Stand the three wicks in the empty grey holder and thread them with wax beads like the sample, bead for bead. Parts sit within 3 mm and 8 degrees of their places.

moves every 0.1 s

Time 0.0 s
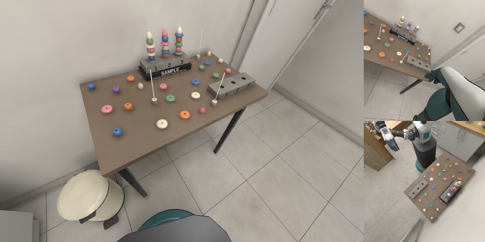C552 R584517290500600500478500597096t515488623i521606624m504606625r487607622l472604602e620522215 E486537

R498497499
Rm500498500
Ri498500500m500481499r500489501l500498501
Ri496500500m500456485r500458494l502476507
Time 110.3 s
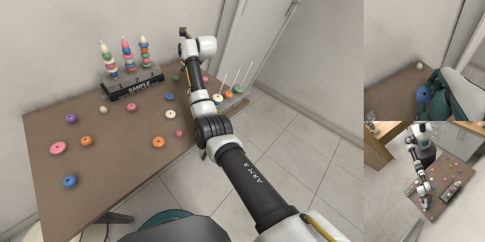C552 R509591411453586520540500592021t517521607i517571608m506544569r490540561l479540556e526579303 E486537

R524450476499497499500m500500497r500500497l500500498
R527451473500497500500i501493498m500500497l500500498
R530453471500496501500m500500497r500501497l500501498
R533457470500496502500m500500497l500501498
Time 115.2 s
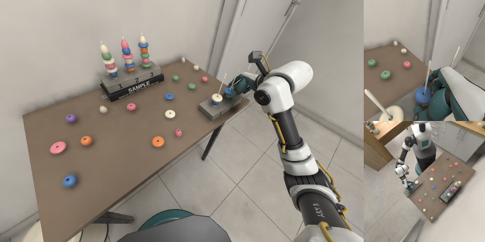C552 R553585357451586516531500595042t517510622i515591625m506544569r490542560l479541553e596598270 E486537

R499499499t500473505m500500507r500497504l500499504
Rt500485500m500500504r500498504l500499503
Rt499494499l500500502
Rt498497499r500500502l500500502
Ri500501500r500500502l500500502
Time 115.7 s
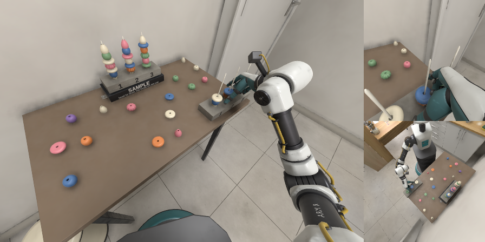C552 R553585357451586516531500595071t516488623i515605624m506544574r490540564l478539557e596598270 E486537

R499496499t499509501i500495501r500501502l500500503
R499488499t500516501i500489501
R499478499t500515501i500484501
R499469498t500512500i500487500
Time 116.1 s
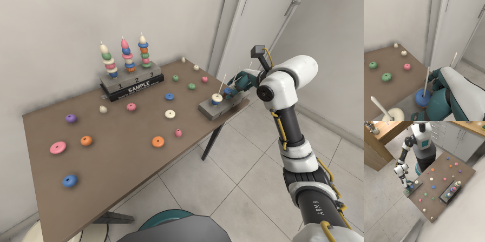C552 R553582357451586516531500595051t515502624i515594625m506544574r490540566l478539560e595596272 E486537

R499465497t500513500i500487500
R499462496501500501500t500513500i500487500
R499461496501501502500t500505500i500496500r500500499l501500499
R499461495501501502500t500502500i500496500r499500500l501500500
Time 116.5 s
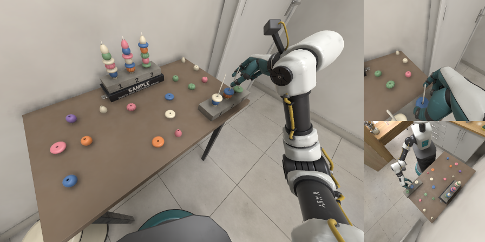C552 R553566356450585517531500595032t515515624i515580625m506544574r490540566l479539559e593591279 E486537

R498462494501502503500t500502500i500497500
R499467496501504504500t500502500i500495500
R501473499502505505500t500502500i500498500
R504479508502508506500t500503500i500496500r501500500
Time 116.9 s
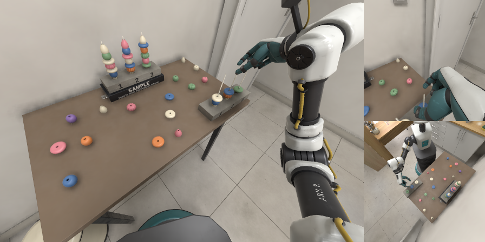C552 R553554355446581521536500593028t515517624i515576625m506544574r490540566l479539560e591586285 E486537

R507483517503511507500t500501500i500501500
R510484531503515507500
R512485540504518506500
R511488544503519504500
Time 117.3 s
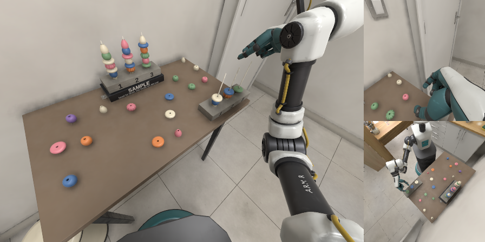C552 R557548369445575536555500584027t515518624i515576625m506544574r491540566l479539560e579585293 E486537

R508492543503520502500
R505496540502521501500
R502499536502521501500
R498503531501521500500
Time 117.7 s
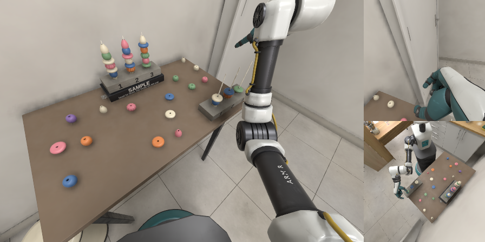C552 R560547383453573549573501569028t515518624i515577625m506544574r491540566l479539560e560582302 E486537

R494506526500521499500
R489509520499521498500
R486512515499521498500
R483515511499521498500
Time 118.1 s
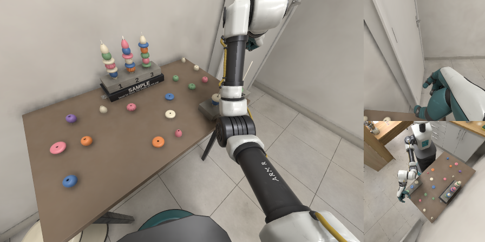C552 R557552393471575560590500543028t515518624i515577625m506544574r491540566l479539560e543580305 E486537

R481518507498520499500
R479520503497520499500
R478521500497520499500
R476522498498520499500
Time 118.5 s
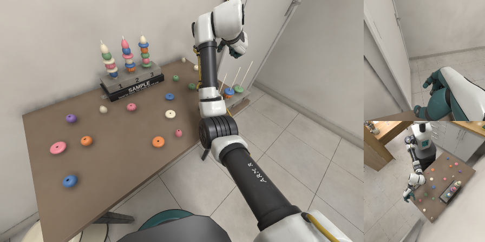C552 R550561395489577563599500517028t515518624i515577625m506544574r491540566l479539560e530580303 E486537

R476523496498520499500
R476525494498520499500
R477526492497520500500
R477527490498520500500
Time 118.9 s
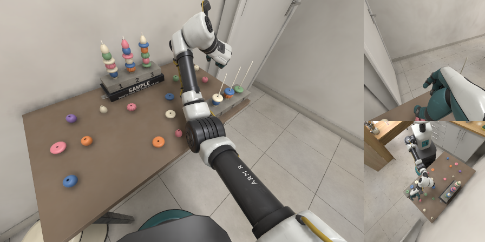C552 R541572393506579561599500489028t515517624i515577625m506544574r491540566l479539560e520580301 E486537

R477527489499520500500
R479527489499518500500
R482523490499516501500
R487517491500513501500
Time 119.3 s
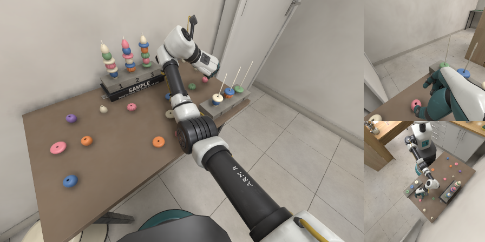C552 R535581390519580557595500468028t515517624i515577625m506544574r491540566l479539560e514578299 E486537

R491512493500509500500
R495507495500505500500
R497503497
R498500498500501500500
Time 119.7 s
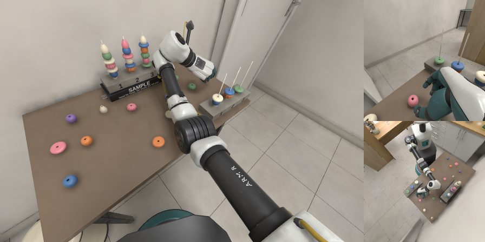C552 R532585388524580555591500460028t515517624i515577625m506544574r491540566l479539560e512577299 E486537

hold
hold
R503505505
R506512511
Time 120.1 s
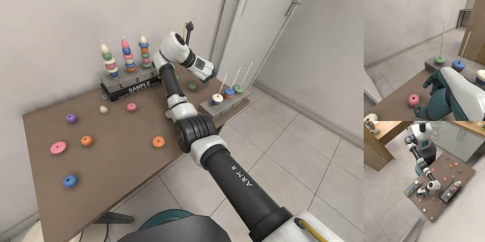C552 R533587390525580555591500459028t515517624i515577625m506544574r491540566l479539560e512576300 E486537

R508519514
R506519512
R504518508
R502513504
